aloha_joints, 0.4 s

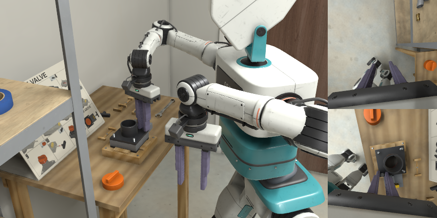R joints 106 56 -98 123 100 -89 -148, 370 -221 88, 0 0 -100, 57 -82 0, 19. L joints 143 56 -122 127 -59 86 -64, 330 230 168, 0 0 -100, 81 -58 0, 50. Torso joints 321. Base. Camera 583 1008 804, -20 -86 -46, -97 24 -2
[2.489, 0.970, -2.121, 2.210, -1.037, 1.493, -1.118, 0.39, 1.856, 0.980, -1.717, 2.154, 1.750, -1.561, -2.591, 0.15, 0.321, 0.000, 0.000, 0.000]

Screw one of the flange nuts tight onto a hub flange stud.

[2.489, 0.970, -2.122, 2.210, -1.037, 1.493, -1.118, 0.39, 1.855, 0.980, -1.715, 2.154, 1.750, -1.562, -2.599, 0.00, 0.321, 0.000, 0.000, 0.000]
